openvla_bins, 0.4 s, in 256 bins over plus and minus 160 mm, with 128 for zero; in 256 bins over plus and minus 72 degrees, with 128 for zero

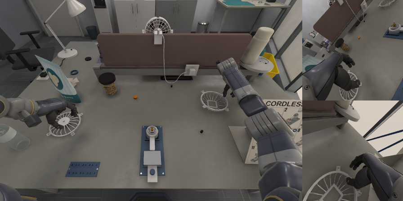R 457 -34 765, 0 67 74, 99 -9 8, 32, tips 15 23 125, 23 70 125, 6 71 125, -10 40 66, -21 39 60. L -345 80 535, 0 67 75, -42 68 -61, 50, tips 15 -14 124, 23 -79 125, 6 -79 125, -10 -40 66, -21 -39 59. Base. Head 0 48. Camera 624, 0 -67 -74

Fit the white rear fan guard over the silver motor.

128 129 129 128 128 128 85 128 128 128 128 128 128 128 128 128 128 128 128 128 128 128 128 128 128 128 128 128 132 128 128 128 128 128 128 128 128 128 128 128 128 128 128 128 128 128 128 128 128
